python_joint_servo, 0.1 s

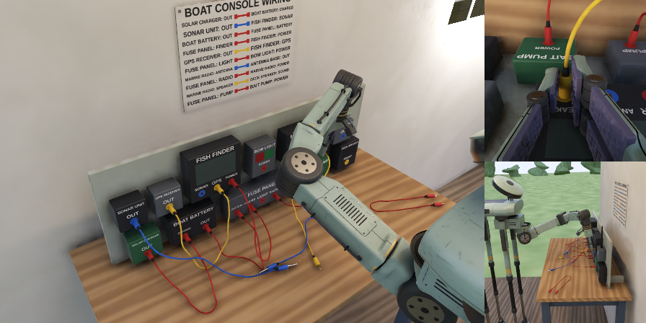R joints -19 110 78 84 -97 -98 -68, 764 -237 188, 22 0 -98, -2 100 0, 12. Torso joints 610. Base. Camera 52 596 853, 67 -48 -56, -58 -82 1
arm.servo_j([-0.333, 1.914, 1.369, 1.471, -1.690, -1.713, -1.189])
arm.gripper.move(0.012)
torso.move(0.610)
base.move(0.000, 0.000, 0.000)

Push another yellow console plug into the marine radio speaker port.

arm.servo_j([-0.331, 1.915, 1.370, 1.469, -1.696, -1.720, -1.189])
arm.gripper.move(0.022)
